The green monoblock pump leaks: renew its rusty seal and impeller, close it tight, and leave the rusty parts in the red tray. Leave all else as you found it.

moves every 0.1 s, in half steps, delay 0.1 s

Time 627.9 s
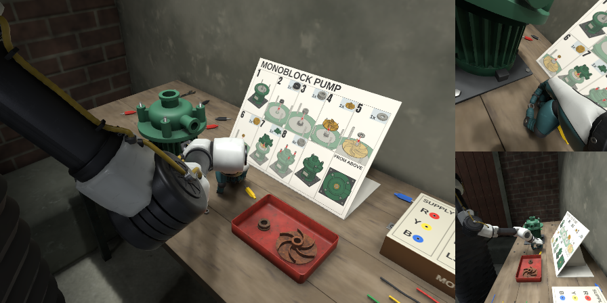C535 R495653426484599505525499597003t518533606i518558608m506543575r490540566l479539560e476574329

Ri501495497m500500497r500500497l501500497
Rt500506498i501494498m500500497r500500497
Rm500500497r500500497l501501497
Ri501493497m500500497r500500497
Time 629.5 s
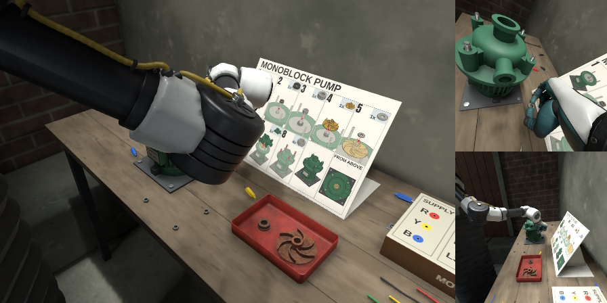C535 R496618438483599497479500598002t518534606i518557608m507545563r490542556l478542551e494554338

R478406548498440500500
R462422546500438502500
R444444542500438500500
R436466534500446500500
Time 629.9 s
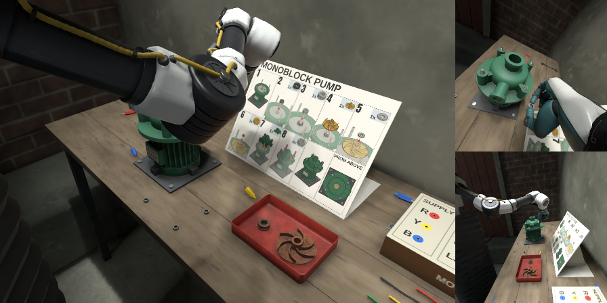C535 R491600447486599490440499580002t518534606i518557608m507545563r490542556l478542551e489553357

R441486522500460500500
R461498509498476500500
R482500500
hold
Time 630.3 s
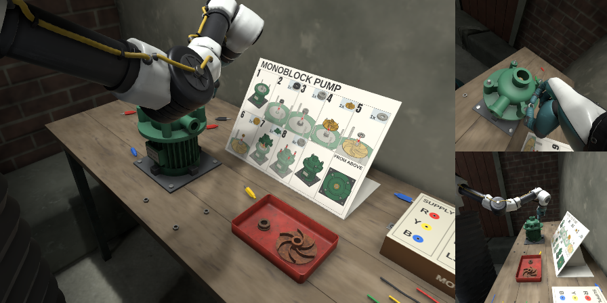C535 R480598452489598486421500561002t518534606i518557608m507545563r490542556l478542551e478554372

hold
hold
hold
hold
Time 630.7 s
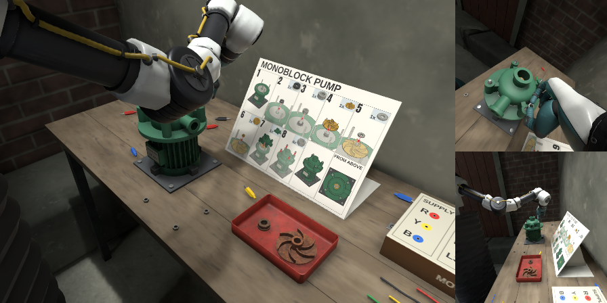C535 R481598452489598486421500562002t518534606i518557608m507545563r490542556l478542551e477554372

hold
R497496495
hold
hold
R499496498
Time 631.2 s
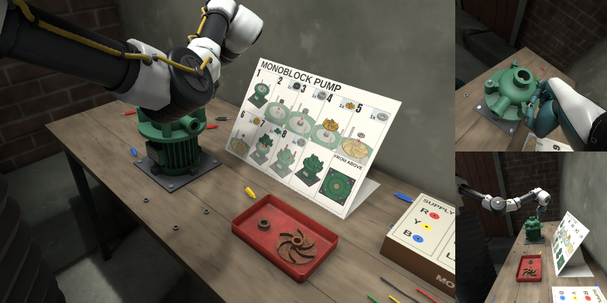C535 R480598452489598486421500562002t518534606i518557608m507545563r490542556l478542551e477554372

hold
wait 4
R499504498
R499512496
R499512498
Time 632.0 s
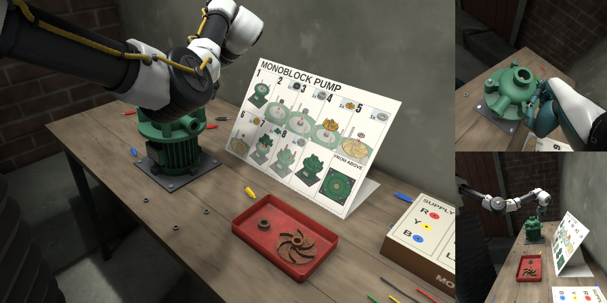C535 R480600452489598486421500562002t518534606i518557608m507545563r490542556l478542551e477554372

R499508498
R497502497
R497500495502500499500
hold
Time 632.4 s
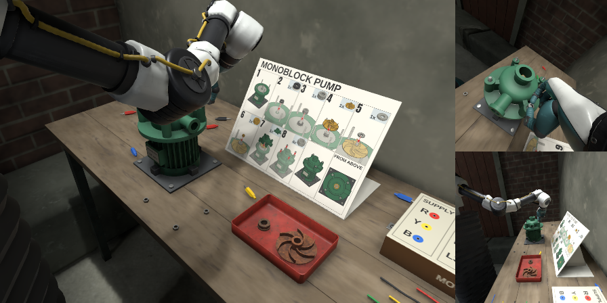C535 R480602452489598486421500562002t518534606i518557608m507545563r490542556l478542551e476555372

R499496498500500500500
hold
hold
R499502498t500507497i502492496r500501500
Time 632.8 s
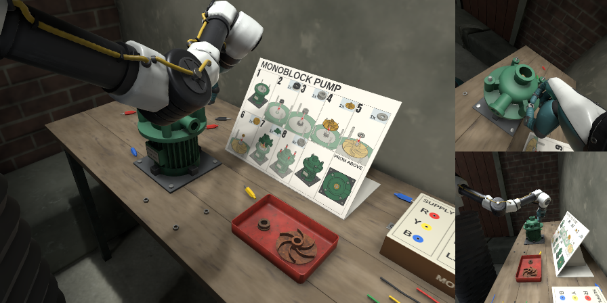C535 R480602452489599487421500562002t518534606i518557608m507545563r490542556l478542551e477555372

R499506496502504499500t500509496i502491495
R501504496507526498500
R501500494512552495500t500510495i501490495
R501498494510568494500
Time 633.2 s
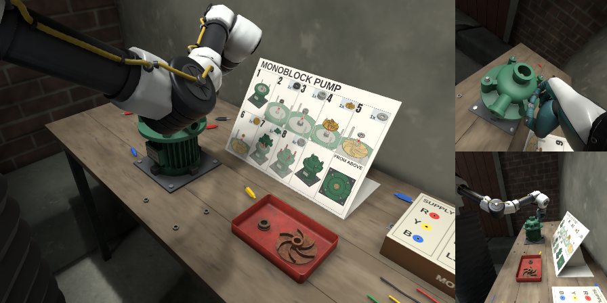C535 R481603452489599491430499571002t518534606i519557608m507545563r490543556l478542551e479557368

R501498494506576493500
R501500496501580494500
R499498496499580498500t501508496i502490495
R499498496496582499500
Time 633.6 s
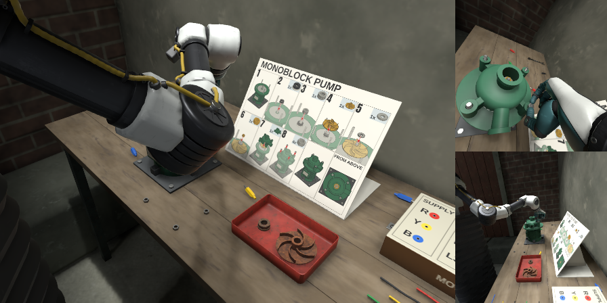C535 R481603451491600500477498597002t517534606i518558609m507545563r490543556l478542551e485561350

R499500496494590500500
R499500496492600500500i502491494
R499498496490608500500i502491495
R499498496488616499500t500507496
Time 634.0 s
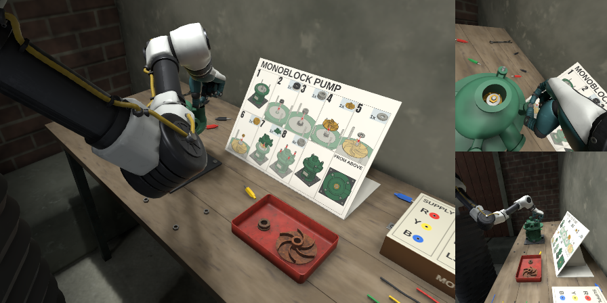C535 R481603451491600501542503590002t518534606i519557609m507545563r490543556l478542551e475571348

R497498495490612500500
R497498495492598500500
R497498495494564499500t500505498i500495497
R497498497499504498500t500501500i500499500
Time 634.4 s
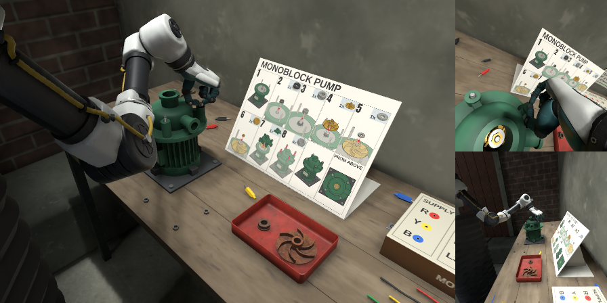C535 R481603451491600501592508538002t517534606i520557609m507545563r490543556l478542551e455577362

R499498498502450499500t500498500i500502500
R500498498506412500500t500495501i500504500
R500498500508392500500t500493501i499507499m500500502r500499501l500499501
R498496500510386500500t500494501m500499506r500500503
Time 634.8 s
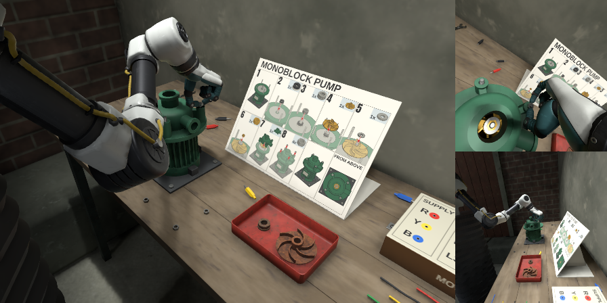C535 R481603451492600500569506572007t517531607i519560609m507545563r490543556l478542551e460576357

R496494501510388500500t501500499i499503499r500499504l501498505
R496494501510398500500m500500506r500497505l501499504
R496494501510410502500m500500506r500498506l501498504
R498494501508414502500t500505500i500495500m500500505r500499506l501499505
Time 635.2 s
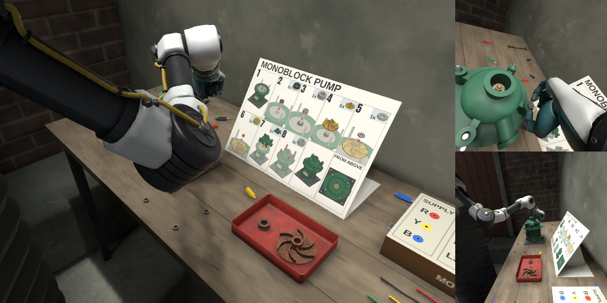C535 R481603451492600500500500600010t518529606i518565608m507544570r490540561l478540555e480567347

R498494501508416500500
R498494501508418500500i500495500
R496494501508422502500t500502500i500499500
R496494501508430502500t500502500i500500499
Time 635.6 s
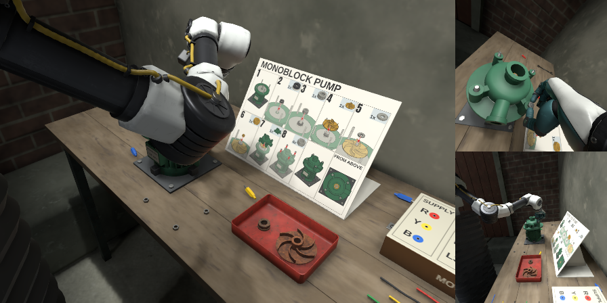C535 R481603451493600500443496582004t518533606i518561608m507543574r490540566l479539560e485559353

R496496499t500501500
R497496497500512500500t500501499i501496499r500500499l500501499
R499496496494554500500t500504497i501493497m500500497r500500497l500500498
R499496496494574500500t501507496i502491496l501500497
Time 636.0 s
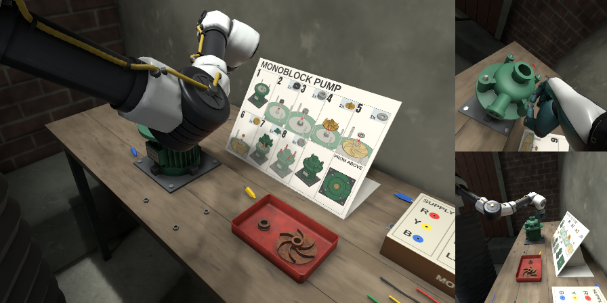C535 R481603452492600500434494575002t518534606i518559607m507544574r490540566l479539559e484558359

R499496496494580500500m500500497r500500497l501500497
R499498496494582500500t501507497i502490496m500500497r500500497
R497498497494584500500i501490495m500500497r500500497l500500498
R497498497494586500500m500500497r500500497l500500498
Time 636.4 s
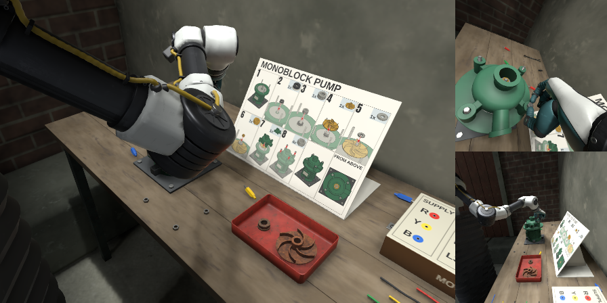C535 R481603451491600500485499599002t518535606i519559608m507544569r490540562l479539556e485561348

R497498497492594500500m500500497r500500497l500500498
R497498495490606500500m500500497l500501498
R497500497490614500500t500507496m500500497r500501497l500501498
R497500497490616500500
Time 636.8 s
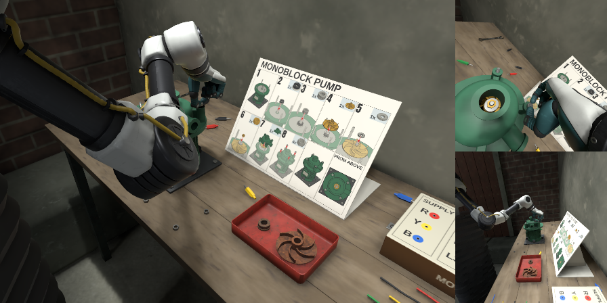C535 R481603451491600501554505584001t518535606i518558608m507544566r490540559l479540553e472572350

R497498497490602498500m500501498l500501499
R497498497492580498500
R497498497494550499500r499501499l500501499
R496498499496520499500
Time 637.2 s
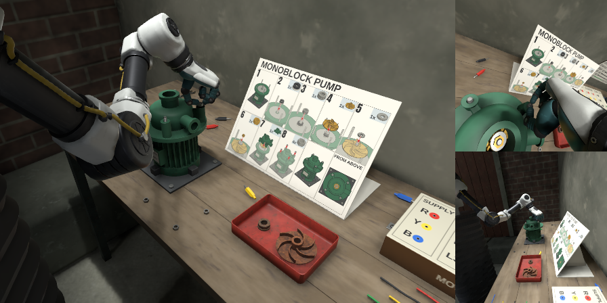C535 R481603450491600501594508532002t518534606i518558608m507545563r490541557l478541552e453576364

hold
R498498500r500502499l500501500
Rt500507497i501492495r500501500
R498498500502482500500t500503499i501496498
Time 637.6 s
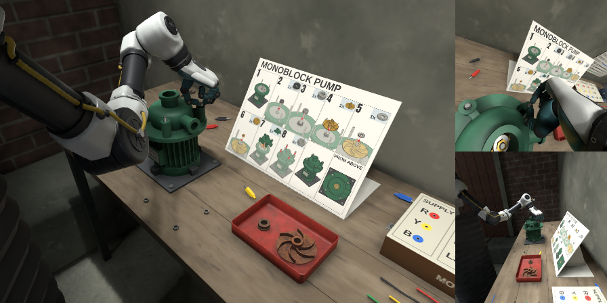C535 R481603450492600500596508528002t518534606i518558608m507545563r490543556l478542551e451576366

R498498500504458499500t500499500i500501500r500499500l500499500
R500500500506426500500t500497501i500503500r500499500
R500500500508398500500t500495501i499505500
R500496500510386500500
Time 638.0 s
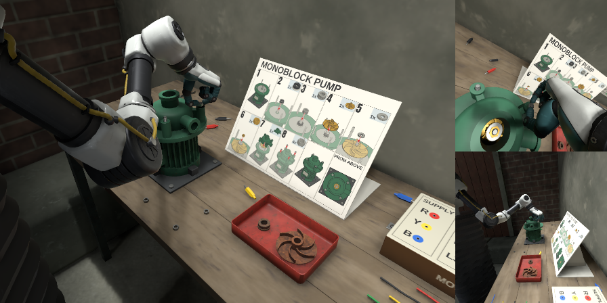C535 R481603451491600500578507562005t518532606i518560608m507545563r490542556l478541551e457577360

R498494500510386500500
R496494501510394500500t500500499i500501500m500499504r500499502l501500501
R496494501510404500500t500501500i500501500m500498507r500499506l501498505
R498494501510412500500t500504500i501496500m500499510r500499509l501498508
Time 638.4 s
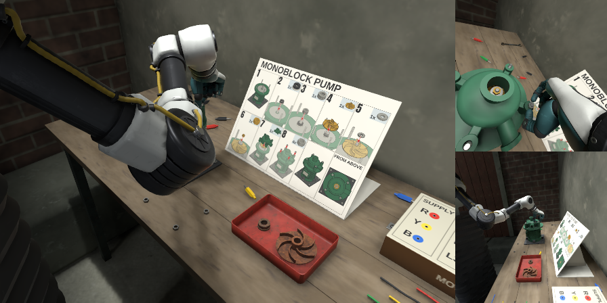C535 R481603451492600499509501600009t518529606i518563608m507544565r490541557l478541552e478568348

R498494501508416502500t500505500
R498494501508416502500i501495500r500500504
R498494501508418500500t500503500i499500500
R498494500508426500500t500499499i500498499
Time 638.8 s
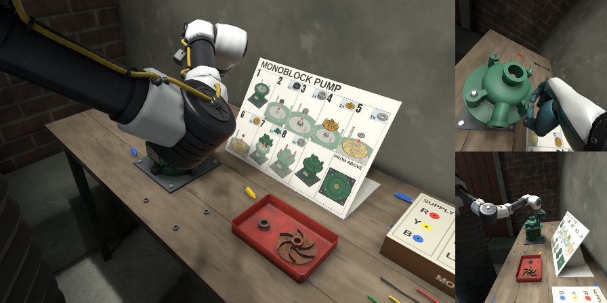C535 R481603451492600500450496587003t518534606i519560608m507543574r490540566l478539559e485560352

R496494499506438501500t500502498i501495497m500500498r500500498l500500499
R496496499501482502500t500506496i502491495m500500497r500500497l501500497
R499496498496532501500t500505497i501493496m500500497
R501498496494564499500t501506497m500500497r500500497l501501497
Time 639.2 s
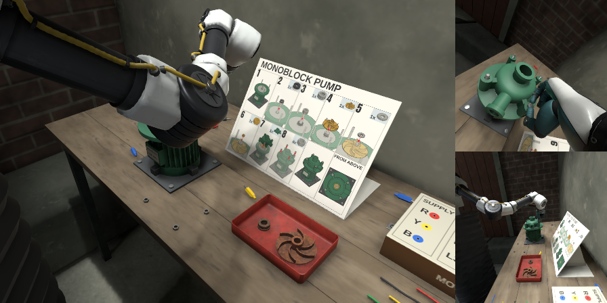C535 R481603452491600500429493570002t518534605i519558607m507543572r490540564l479539557e483557360

R501498494494576499500t500507497i501493497m500500497r500500497
R499498496494582500500m500500497l500500498
R499498496494584500500t500508497i502491496m500500497r500500497l500500498
R499498496494584500500m500500497l500500498
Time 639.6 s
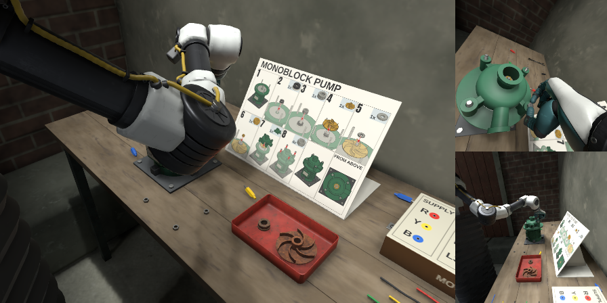C535 R481603451491600500476498597001t518535605i518559607m507543568r490540561l479540554e486561350

R499500496492588500500m500500497r500501497l500501498
R497500497492602500500m500500497l500501498
R497500497490610500500m500501498
R497500497490616500500r500501499l500501499
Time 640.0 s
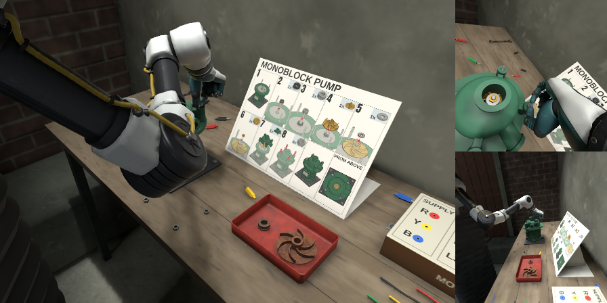C535 R481603451491600500543503590001t518535606i519558608m507544564r490541557l478541552e475570349

R497500495490616500500
R497500497492594498500
R497500497494564499500t500506497i500494497
R499500498498510500500t500502499i500498499
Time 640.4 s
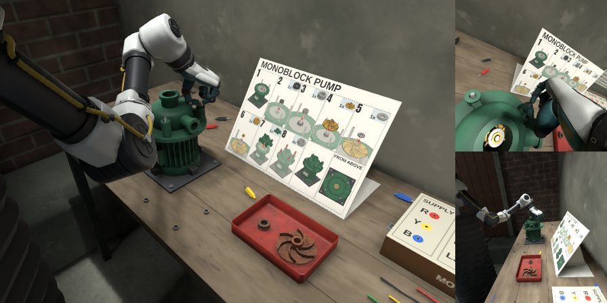C535 R481603450491600501592508538002t518534606i519558607m507544563r490542557l478542551e455577362

R499500498502460499500t500499500i500501500
R500500500507418498500t500496500i500504500
R500500500509394498500t500495500i500505500
R500496500510384500500
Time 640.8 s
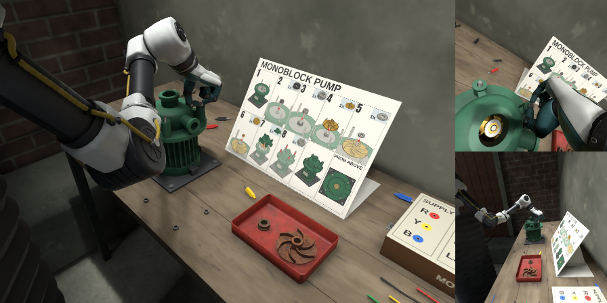C535 R481603451492600500573506568006t518532606i519561607m507544563r490542557l478542551e459577358

R498494500510386500500t500499500i500502500m500500501r500500501l500500501
R496492501510398500500m500499505r500499504l500500503
R493492502510408502500i499501500m500500506l500499504
R495494503510414502500t500505501i500496501m499500509r500499508l501498507
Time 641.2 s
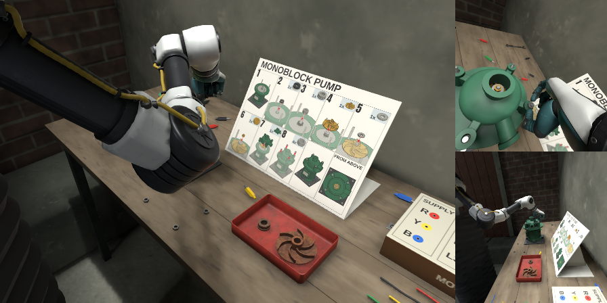C535 R481603451492600499503501600009t518530606i519563607m507544567r490541559l478541553e480567348

R498494501510416500500l501498506
R498494501508418500500i500495500
R498494501508422502500t500502500i500499500
R496496501508428502500t500500499i500496498
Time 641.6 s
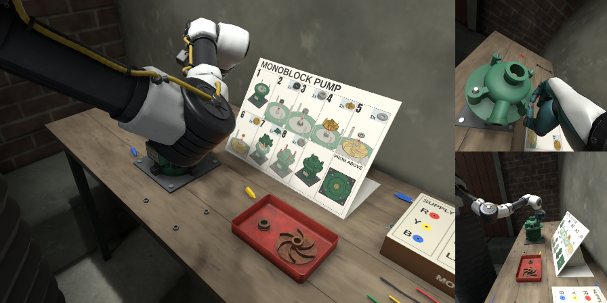C535 R481603451492600500446496584003t518534607i518560609m506544574r490540566l479539560e485559352

R496496499506452501500t500504497i501493496m500500497r500500497l500500497
R496496499500502500500t501507495i502491494
R499496498494546499500t500506496i501493496m500500497r500500497l501500497
R501496494494570500500t500507497i501494498m500500497r500500497l501501497
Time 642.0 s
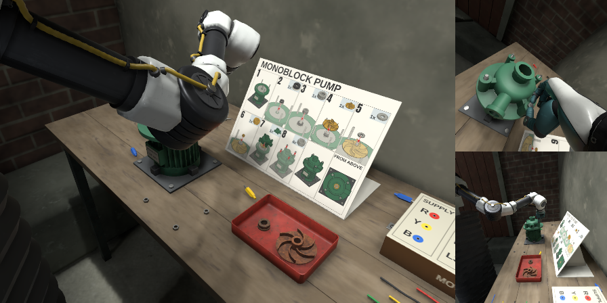C535 R481603452492600500432494573002t518534606i519558607m506544571r490540563l479539557e483558360

R500494494494580500500i501493498m500500497
R499496496494584500500t500508496i501492496m500500497r500500497l500500498
R499498498494586500500i502490495m500500497r500500497l500500498
R499498498494584500500m500500497l500500498
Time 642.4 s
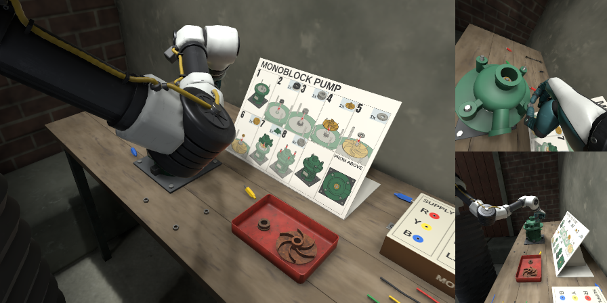C535 R481603451491600500482498598001t518535605i518559608m506544567r491540560l479540554e485561349

R497498497492594500500m500500497r499501497l500501498
R497500495490604500500m501500497
R497500495490612500500m500501498l500501499
R497500497490618498500
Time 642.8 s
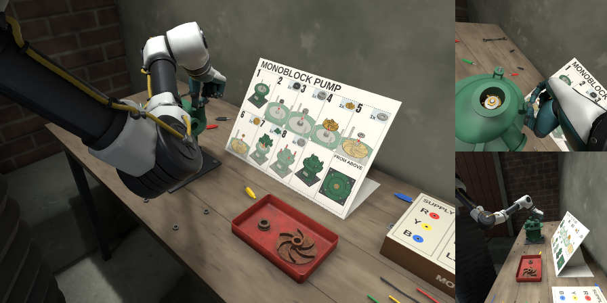C535 R481603451490600500550505587001t518535606i520558608m506544564r490541557l479541552e473572349

R497498497490610498500r500502499l500501499
R497498497492586498500
Rt500504498i500495497r500501500
R498498500500488500500t501500500i500499500r500499500l500499501
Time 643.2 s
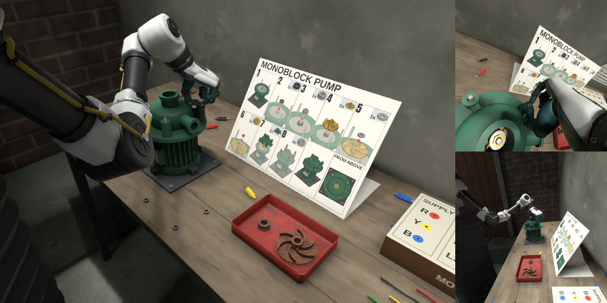C535 R481603450491600501593508535002t518534606i520558608m506545563r490543556l478542551e453577363

R500500500504440499500t500497501i500502500
R500500500508406500500t500495501i500504500r500499500
R500498500510388500500t500495502i500505500
R498494501511386499500t500497501
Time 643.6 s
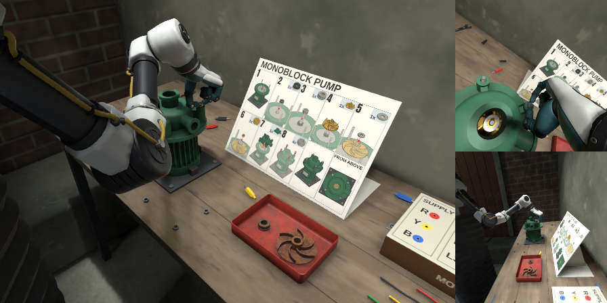C535 R481604451491600500567506574007t518531607i520561608m506545563r490541557l478541552e461576356

R496494501511390499500t500500499i499503500m500499504r500499504l501499502
R496494501510402500500m500500506l501499504
R496494501510412502500t500502499i499498499m500499510r500499508l501499507
R498494501508414502500t500505500i500494499
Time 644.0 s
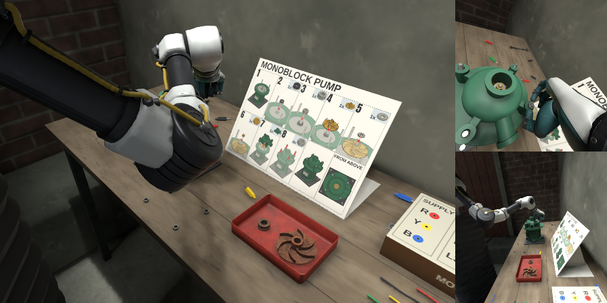C535 R481604451492600500497500600010t518530606i519564608m506544568r490540560l479540555e481566347

R498494501508416500500
R498494501508418500500i500498500
R498494501508424502500i499501500m500500501
R496494501506434501500t500500499i500497499
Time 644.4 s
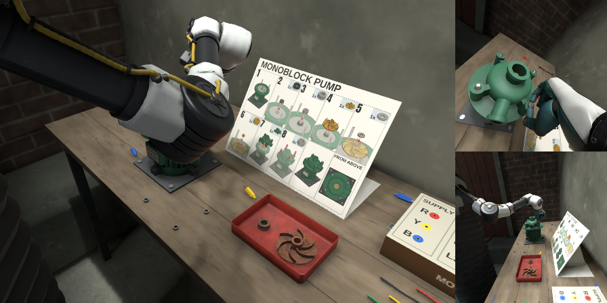C535 R481603451492600500440495580003t518534607i518560608m506543574r490540565l479539559e485559354

R496494499504454501500t500503497i501493497m500500497r500501498l500500498
Rt500507496i502490495r500500497
Rt500506497i501493496m500500497r500500497l501500497
R497496495500500500500t500505498i501494497m500500497r500500497
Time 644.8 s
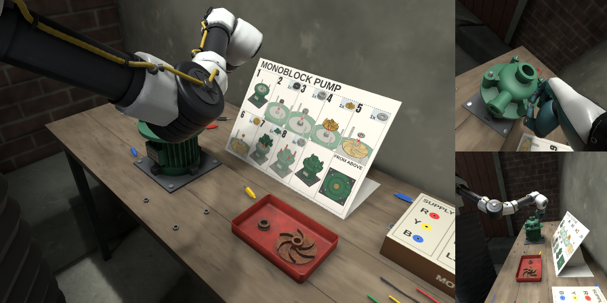C535 R481603452491600500421493561002t518534605i518558607m506543571r490540563l479539557e482557363

Rt500503499i501496498m500500497r500500497l501501498
Rt500504499i501495498m500500497r500500497l500500498
R499498498498518500500t501505498i501494497m500500497r500500497l500500498
R500498498496544499500t501506497i501493496m500500497l500500498
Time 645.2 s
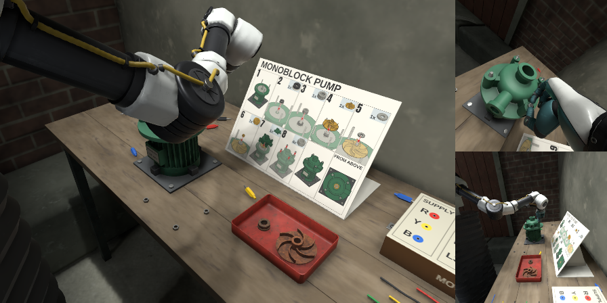C535 R481603452491600500422493562002t517534606i519558608m506543568r490540560l479540555e482557363

R501498496496564499500t501507497i501492496m500500497r500501498l500501498
R501498496494576499500t501508496i502491495l500501498
R501498496494580500500m500501498r500501498
R499498496494582500500r499501499l500501499
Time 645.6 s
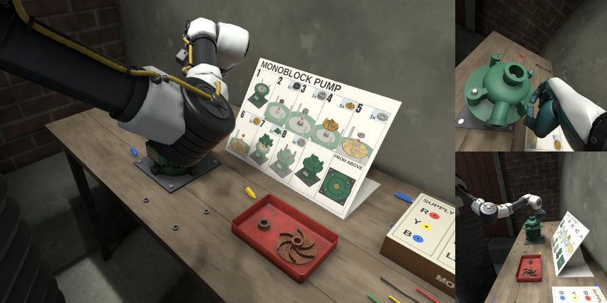C535 R481603452492600500460497591001t518534606i519558608m506543564r490541557l479541552e485559352

R499498496494584500500m500501499l500501499
R499500496494588500500
R497500495492598500500r500502499
R497500495490606500500
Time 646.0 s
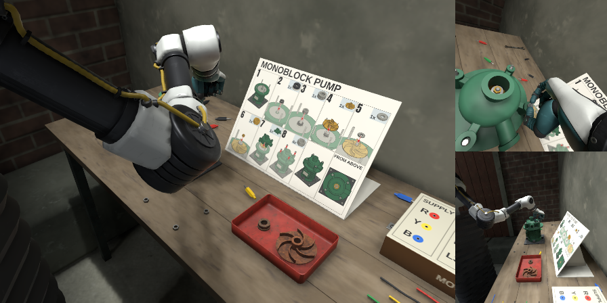C535 R481603451491600500521501598002t519534606i519558607m506545563r490542557l478542551e480567347

R497500495490614500500
R497500495490616500500
R497498495490600498500
R497498497492572498500t500507497i501493497
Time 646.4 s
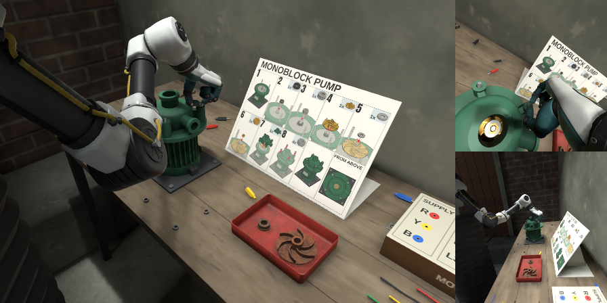C535 R481603451491600501585507552002t519534606i519558607m506545563r490543556l478542551e459577358

R499498498498520500500t500503499i500497499
R499498498502468500500t500499500i500501500
R500500498506424500500t501496501i500503500
R500500500509396498500t500495501i500505500
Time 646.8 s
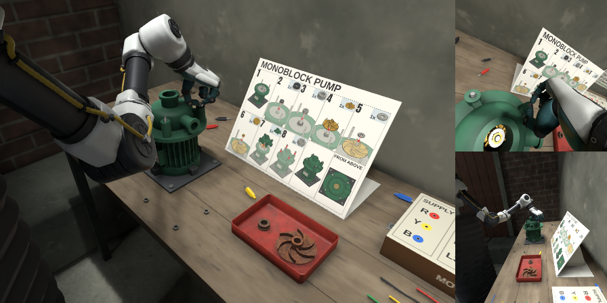C535 R481603451491600500587508549003t519533606i519558607m506545563r490543556l478542551e454577362

R498496500511384499500
R496494501510384500500t500498499
R496494501510394500500t499500499i499501500m500499505r500498504l500498504
R496494501510406500500i499501500m500498507r500499503l500499503
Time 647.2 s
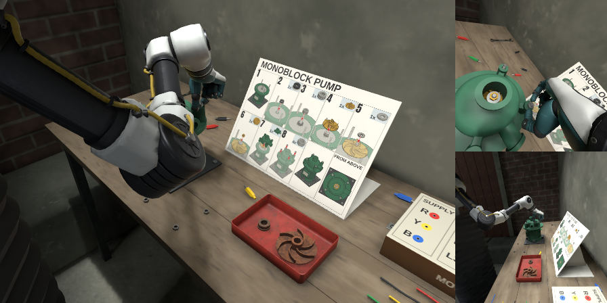C535 R481604451492600499523503597010t519529606i519563607m506545563r490543556l478542551e475571349

R496494501510412502500t499505500i500496500m500499510r500498509l501498508
R497494503508416502500
R497494503508418500500i500495500
R498494501508418500500t500503500i500501500
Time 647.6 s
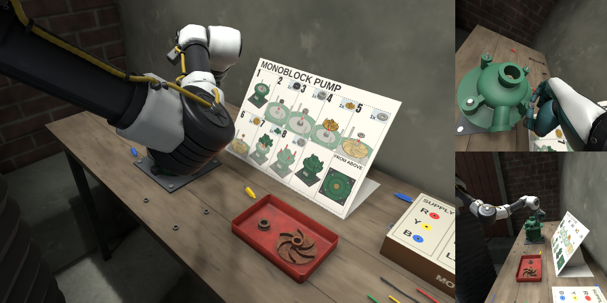C535 R481604451492600499462497592004t518533606i518560608m506543574r490540565l479539559e485561350

R496494499508424502500t500499499i500498499
R496494499506444501500t500502498i501495497m500500498r500500498l500500498
R496494499502494500500t501506497i502491496m500500497r500500497
R499496498496540499500i501493497m500500497l501500497
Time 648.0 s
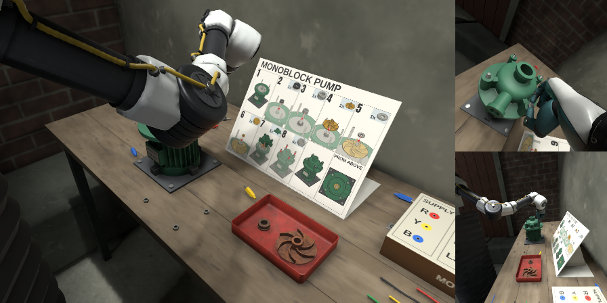C535 R481603452492600501425493566002t518534605i519558607m506543573r490541565l479539559e483558361

R500498494494568500500t500506498m500500497r500500497
R500498494494578500500m500500497r500500497l501501497
R499498496494582500500t501507496i502492496m500500497
R499500496494584500500t501507496m500500497r500500497l500500498
